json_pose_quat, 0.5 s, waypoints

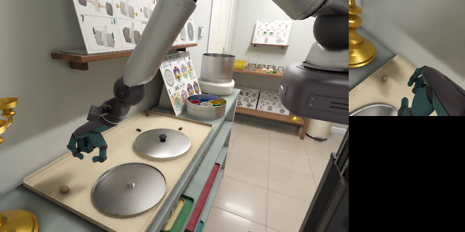R 592 310 59, -3 13 -99, 98 19 0, 17, tips 17 25 106, 17 69 107, 7 44 74, -10 40 66, -21 39 59. Base. Camera 199 620 400, 38 -84 -40, -90 -43 4
{"arm": {"position": [0.592, 0.310, 0.059], "rotation": [0.055, -0.635, -0.770, -0.042], "gripper": 0.017, "thumb": [0.017, 0.025, 0.106], "index": [0.017, 0.069, 0.107], "middle": [0.007, 0.044, 0.074], "ring": [-0.010, 0.040, 0.066], "little": [-0.021, 0.039, 0.059]}, "base": [0.000, 0.000, 0.000]}

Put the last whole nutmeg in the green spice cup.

{"arm": {"position": [0.611, 0.372, 0.056], "rotation": [0.071, -0.579, -0.810, -0.052], "thumb": [0.017, 0.024, 0.106], "index": [0.017, 0.068, 0.107], "middle": [0.007, 0.044, 0.073]}}
